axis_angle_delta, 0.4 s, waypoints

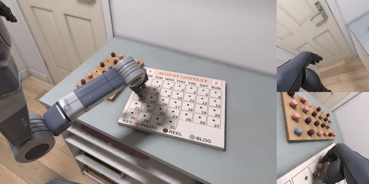R 462 -347 797, 12 -27 -96, 91 40 0, 10, tips 15 29 124, 15 62 125, 7 45 63, -10 42 56, -22 42 51. L 514 207 1006, 0 0 -100, -100 0 0, 96, tips 15 12 123, 21 -106 124, 4 -106 125, -13 -107 122, -28 -104 102. Base. Camera -80 -486 1353, 69 18 -70, 23 -97 -3

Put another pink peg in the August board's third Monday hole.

right position: 0.8 3.0 3.2; rotation: 0.01 0.00 -1.00 2.3; gripper: 2.2; thumb: 0.0 -0.7 0.0; index: 0.0 0.9 0.0; middle: -0.1 0.0 0.7; ring: 0.0 -0.2 0.6; little: 0.0 -0.2 0.4
left position: 0.0 0.0 0.0; rotation: 0.08 -0.96 0.27 0.1
base: 0.0 0.0 0.0
